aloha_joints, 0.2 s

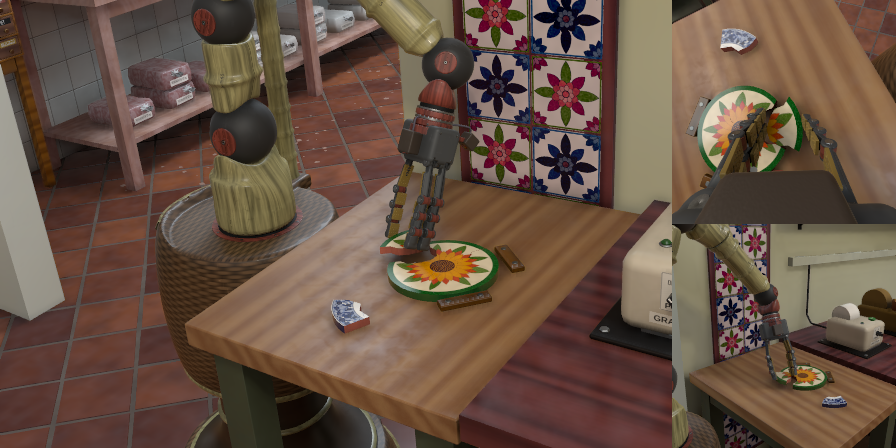R joints -2 -1 22 113 -30 58 136, 441 -103 46, -11 -42 -90, -91 41 -8, 58. Torso joints 44. Camera 1159 -1256 740, -54 72 -44, 83 55 -11
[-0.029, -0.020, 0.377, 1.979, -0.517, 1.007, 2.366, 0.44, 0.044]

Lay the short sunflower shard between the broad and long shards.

[-0.024, -0.022, 0.381, 1.984, -0.521, 0.999, 2.366, 0.40, 0.044]
